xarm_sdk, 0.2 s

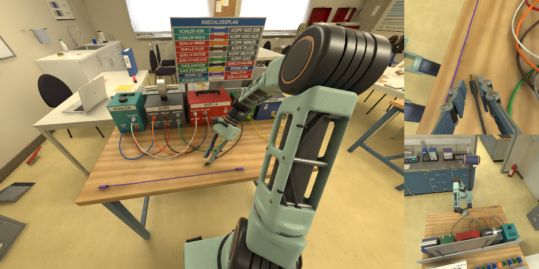R 400 27 53, -25 51 -82, 90 44 0, 25. Base. Head -9 41. Camera 3 123 546, 74 -11 -66, -15 -99 0
arm.set_servo_cartesian([399.7, 26.8, 53.0, 179.9, -35.0, 116.5])
arm.set_gripper_position(152)
base.move(0.0, 0.0, 0.0)
head.move(-8.6, 41.3)

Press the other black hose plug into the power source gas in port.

arm.set_servo_cartesian([399.3, 26.9, 35.4, 179.6, -35.2, 116.5])
head.move(-8.5, 41.3)
